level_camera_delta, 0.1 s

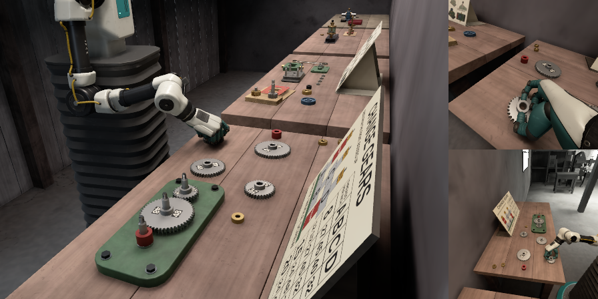R -50 487 1088, 9 90 43, 98 0 -22, 12, tips 18 28 106, 25 65 108, 6 44 72, -10 40 63, -21 40 58. Base. Camera 1354, -1 44 90, 100 3 0

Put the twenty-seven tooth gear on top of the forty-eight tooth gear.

R500498500500500500488t501520491i496481488m500500497r500500497l500500498 B500500500
